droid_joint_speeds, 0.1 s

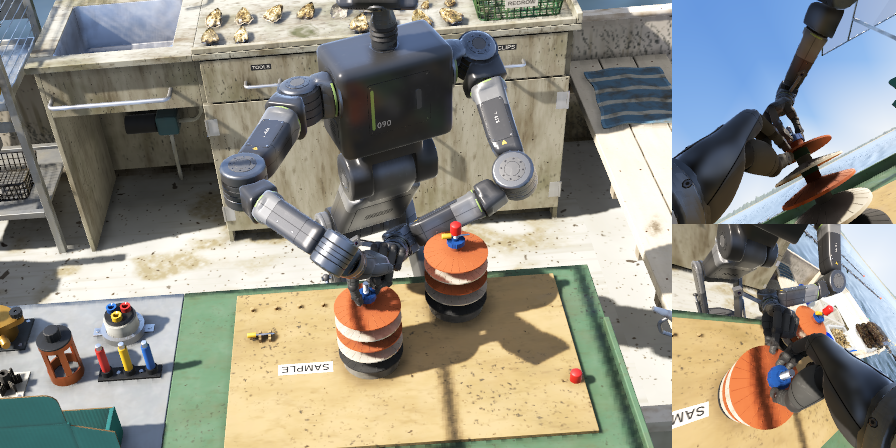R joints 93 42 -92 63 129 -97 -98, 490 -257 206, 0 0 -100, -53 85 0, 29, tips 15 22 124, 25 66 126, 6 66 125, -10 40 62, -21 39 56. L joints 63 -3 -114 85 -60 -79 121, 438 -223 172, 81 -54 -21, -17 11 -98, 0, tips 15 -39 124, 17 -52 125, 7 -45 63, -10 -43 56, -22 -42 51. Torso joints 365. Base. Camera 1807 -693 1538, -74 22 -64, 34 94 -8

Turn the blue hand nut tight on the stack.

[-0.04, 0.56, 0.07, 0.74, -0.06, 0.99, 1.37, 0.85, 0.000, 0.000, 0.000, 0.000, 0.000, 0.000, 0.000, 0.000, 0.000, 0.001, -0.001, -0.014, 0.000, 0.000, 0.000, 0.00, 0.00, 0.00, 0.00, 0.00, 0.00, 0.00, 1.00, 0.000, 0.000, 0.000, 0.000, 0.000, 0.000, 0.000, 0.000, 0.000, 0.000, 0.000, 0.000, 0.000, 0.000, 0.000, 0.000, 0.000, 0.000, 0.00]
